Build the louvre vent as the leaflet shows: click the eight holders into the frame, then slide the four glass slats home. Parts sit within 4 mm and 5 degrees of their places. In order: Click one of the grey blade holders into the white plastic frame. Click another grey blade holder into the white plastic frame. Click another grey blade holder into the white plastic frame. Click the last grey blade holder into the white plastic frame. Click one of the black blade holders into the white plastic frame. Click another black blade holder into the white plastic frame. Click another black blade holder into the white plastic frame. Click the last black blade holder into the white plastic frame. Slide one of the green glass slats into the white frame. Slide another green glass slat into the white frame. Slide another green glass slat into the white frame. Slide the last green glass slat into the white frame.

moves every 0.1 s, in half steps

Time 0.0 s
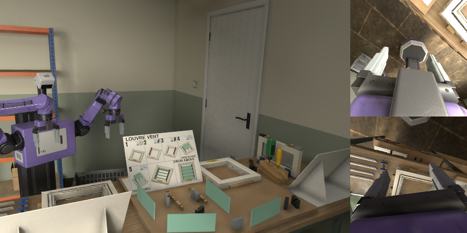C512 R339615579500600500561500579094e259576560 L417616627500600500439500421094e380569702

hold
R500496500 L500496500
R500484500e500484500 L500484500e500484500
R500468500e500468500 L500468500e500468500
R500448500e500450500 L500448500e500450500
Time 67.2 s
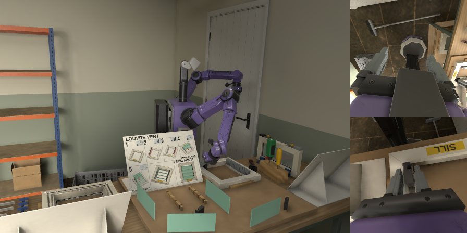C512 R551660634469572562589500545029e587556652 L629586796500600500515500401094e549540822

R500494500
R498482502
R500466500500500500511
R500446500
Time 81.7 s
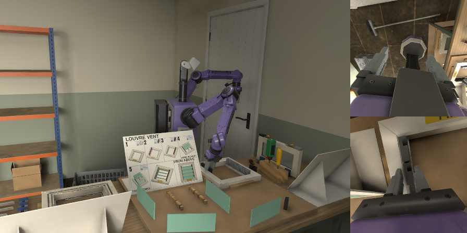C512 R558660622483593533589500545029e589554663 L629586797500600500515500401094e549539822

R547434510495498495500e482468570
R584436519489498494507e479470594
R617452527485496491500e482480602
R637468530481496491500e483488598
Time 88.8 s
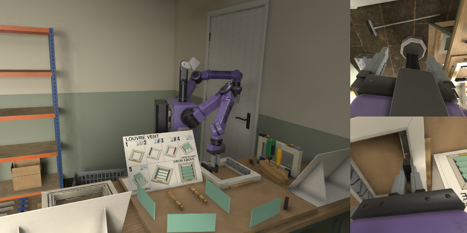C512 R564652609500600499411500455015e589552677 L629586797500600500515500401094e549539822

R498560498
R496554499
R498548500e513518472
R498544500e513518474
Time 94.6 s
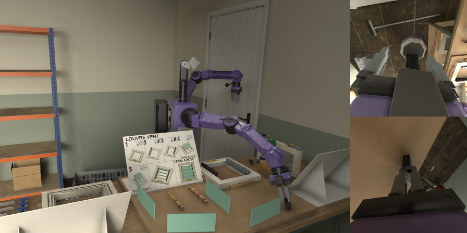C512 R640662536523589460580459457015e589594630 L629586797500600500515500401094e549539822

hold
R498478502e506486511
R490454508500496502500e514464527
R466436531499486508500e526426549
R435434556498476514500
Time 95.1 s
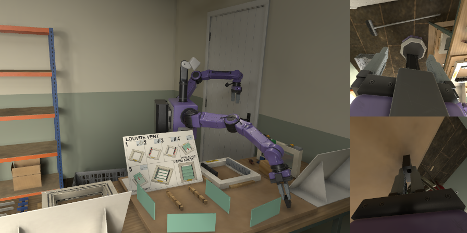C512 R639658537523589461582460458015e591590633 L629586796500600500515500401094e549539822

R409442579499468520500
R393454591498462524500
R386464596500460524500
R384472595502458525500e490404578
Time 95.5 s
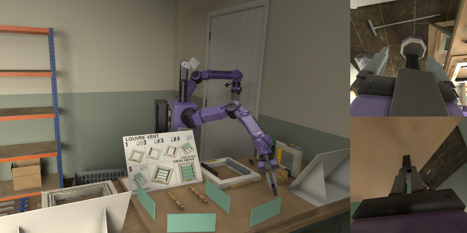C512 R625650549521590463591468475015e594572646 L629586797500600500515500401094e549539822

R384474595502458525500e485414575
R385474598502458525500e479424571
R385474598502458523500e474428568
R385474598502456523500
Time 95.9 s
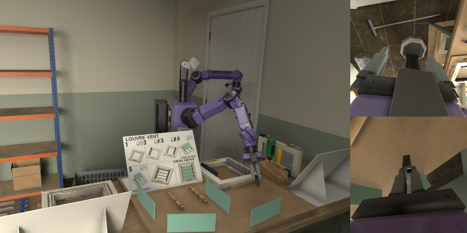C512 R608646564518593467598480496015e591558657 L629587797500600500515500401094e549539822

R385474598504456523500
R385476598504456523500
R385480598504456521500e463448562
R385486598504456521500e463454560
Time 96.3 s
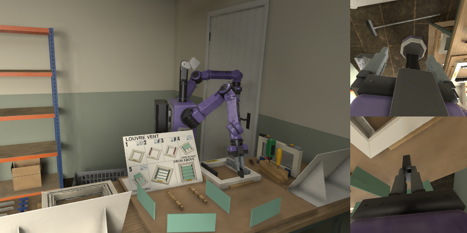C512 R593642577515595471598489516015e585548667 L629586797500600500515500401094e549539822

R388502596505456519500e467462551
R395520591505458519500e469470535
R414538572503466515500e479480515
R440546552504476511500e488490498
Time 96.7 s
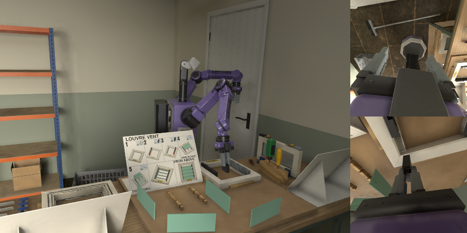C512 R576642591512596476593498538015e580543674 L629586797500600500515500401094e549539822

R467536529503486507500
R483522513
hold
hold
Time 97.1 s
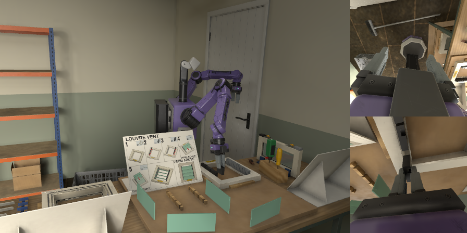C512 R571648596510597478589501545015e580543672 L629586797500600500515500401094e549539822

hold
hold
R500510502500502502500
R499524504
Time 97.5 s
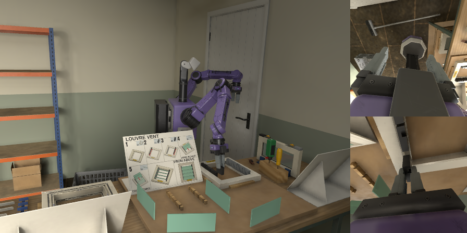C512 R570648596509597478589501545015e580543672 L629586797500600500515500401094e549539822

R499546506
R499560504
R498562502e510514453
R498554500
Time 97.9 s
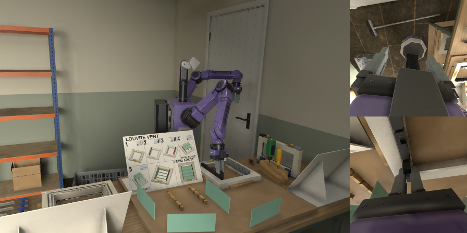C512 R570657597509597478590502544015e581544667 L629586797500600500515500401094e549539822

R498548500
R500544500
R500534502
hold
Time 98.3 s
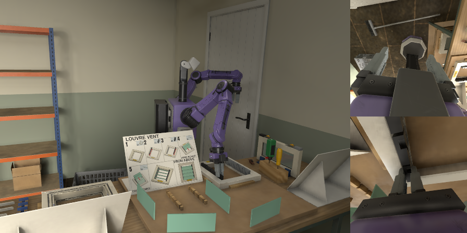C512 R570661597509597477590502544015e581545662 L628586798500600500515500401094e549539822

hold
hold
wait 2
R498512502
R498504502504500503514
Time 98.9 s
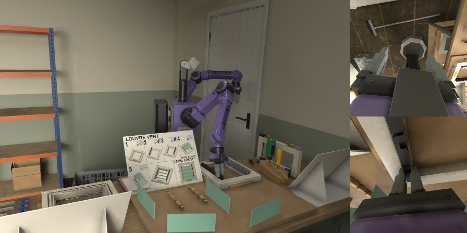C512 R570661597509597477590502544015e581545662 L628587797500600500515500401094e549539822

R498502502
R500498498
hold
R500492498
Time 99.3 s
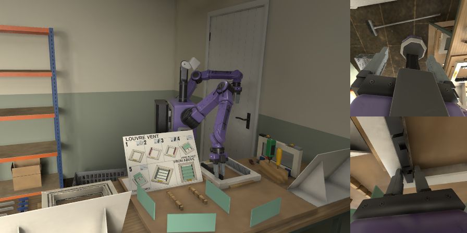C512 R570661597508597479590502544029e582546663 L629586797500600500515500401094e549539822

R503470496498502500500
R508446487498506498500
R528432458495524493500e506500536
R548432425492544486504e519514520
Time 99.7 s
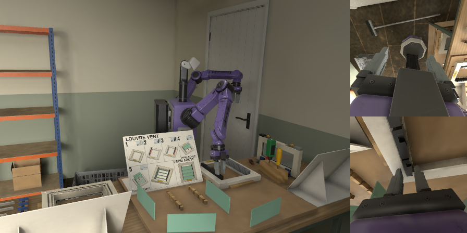C512 R571655595509597478591501541029e581544667 L629586797500600500515500401094e549539822

R565444396489560482500e531530497
R576454377488570478500e536540480
R582462370486572475500
R584464369486574473500
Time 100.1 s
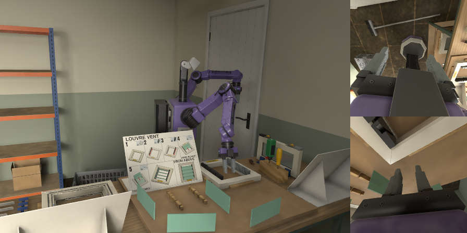C512 R581647578509595469599493509033e586550665 L629586797500600500515500401094e549539822

R584464371485574469500
R584464371486574467500e531556451
R584464371484572465500e528560446
R584466369486572463500e527568442
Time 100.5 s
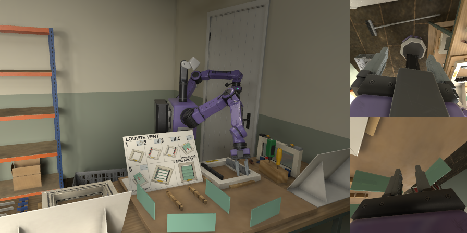C512 R592642561509591460595480476033e591558658 L629586797500600500515500401094e549539822

R584470369485570461500
R584476369485570459500
R582494368485568457500
R579514376485562457500
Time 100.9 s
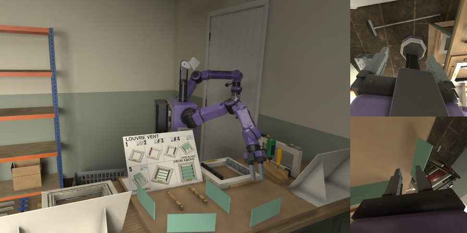C512 R607638538510585449570458443033e593569647 L629586797500600500515500401094e549539822

R562536401488550465500
R542546432492534474500
R523538463495518485500
hold
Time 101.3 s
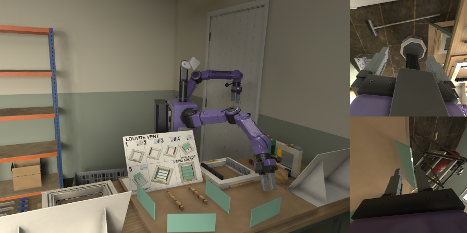C512 R614643525510582443549446432033e592581637 L629586796500600500515500401094e549539822

R503506494
hold
hold
hold
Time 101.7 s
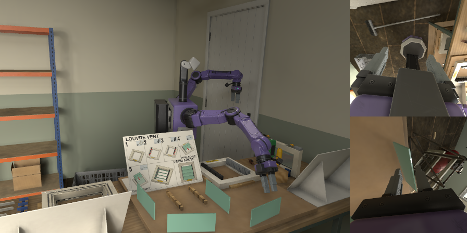C512 R615644524511580442547444431033e592582636 L629586797500600500515500401094e549539822

R497506491
R499514484500502500500
R510546467e487558461
R522574453
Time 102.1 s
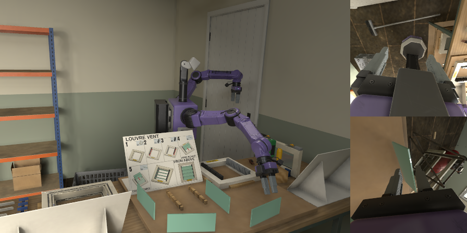C512 R615646522510580441546444431033e591584634 L629586797500600500515500401094e549539822

R524574457
R518554469
R509524485
hold
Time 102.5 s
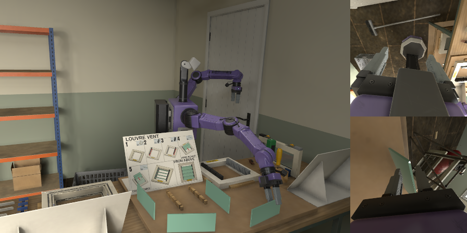C512 R618656516510581442546445431033e587595627 L629586796500600500515500401094e549539822

hold
R500498502500498500467
R500502498
R500502498500500500500
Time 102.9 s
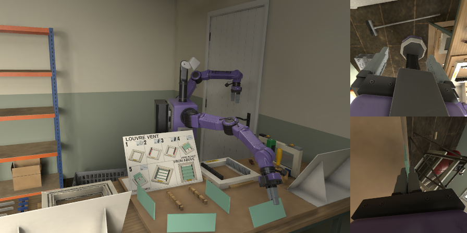C512 R618656517510581442546444431007e587595627 L629586797500600500515500401094e549539822

R500502498
hold
hold
hold
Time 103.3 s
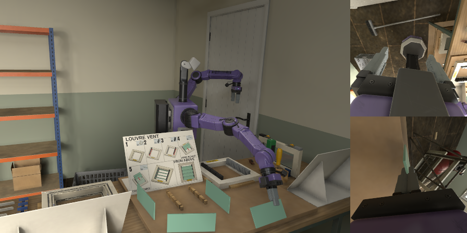C512 R619656516510581442546444431004e587595627 L629586797500600500515500401094e549539822

hold
hold
R500470500
R500438502
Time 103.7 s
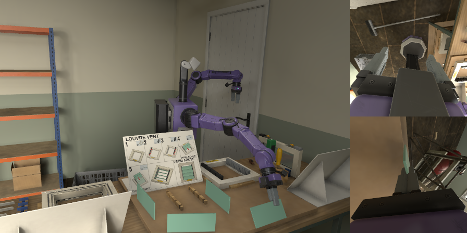C512 R619657516510581442546444431004e587595627 L629586796500600500515500401094e549539822

R500398502
R499374504
R498372502
R498386500
